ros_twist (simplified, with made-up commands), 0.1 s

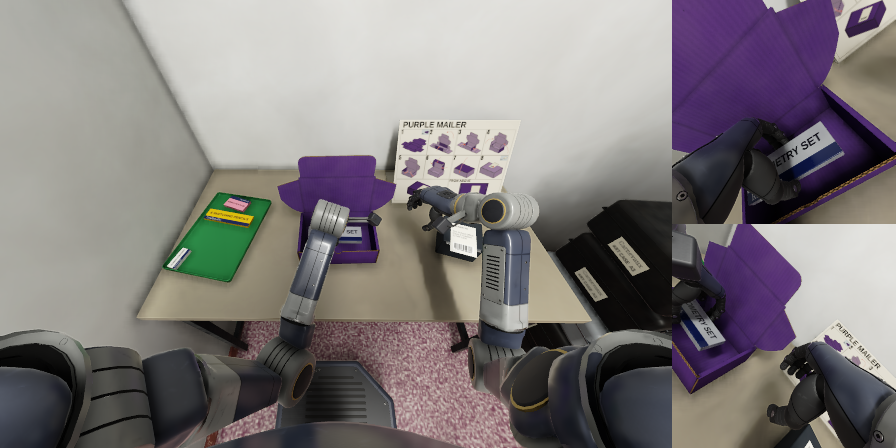R 507 -233 979, 19 8 -98, 90 38 21, 55, tips 15 12 124, 21 82 125, 4 82 125, -13 83 122, -27 85 109. L 512 -1 893, -1 1 -100, -100 -2 1, 52, tips 15 -13 124, 24 -80 126, 6 -80 125, -10 -43 56, -22 -42 51. Base. Head 0 52. Camera 108 -2 1459, 61 0 -79, 0 -100 0

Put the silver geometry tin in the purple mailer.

right_twist: {linear: {x: 0.000, y: 0.000, z: 0.000}, angular: {x: 0.00, y: 0.00, z: 0.00}}
right_gripper: {position: 0.055}
right_thumb: {thumb_x: 0.000, thumb_y: 0.000, thumb_z: 0.000}
right_index: {index_x: 0.000, index_y: 0.000, index_z: 0.000}
right_middle: {middle_x: 0.000, middle_y: 0.000, middle_z: 0.000}
right_ring: {ring_x: 0.000, ring_y: 0.000, ring_z: 0.000}
right_little: {little_x: 0.000, little_y: 0.000, little_z: 0.000}
left_twist: {linear: {x: 0.041, y: -0.006, z: -0.215}, angular: {x: 0.00, y: 0.00, z: 0.00}}
left_gripper: {position: 0.037}
left_thumb: {thumb_x: 0.000, thumb_y: 0.000, thumb_z: 0.000}
left_index: {index_x: 0.000, index_y: 0.000, index_z: 0.000}
left_middle: {middle_x: 0.000, middle_y: 0.000, middle_z: 0.000}
left_ring: {ring_x: 0.000, ring_y: 0.000, ring_z: 0.000}
left_little: {little_x: 0.000, little_y: 0.000, little_z: 0.000}
cmd_vel: {linear: {x: 0.000, y: 0.000}, angular: {z: 0.00}}
head: {pan: 0.00, tilt: 0.00}
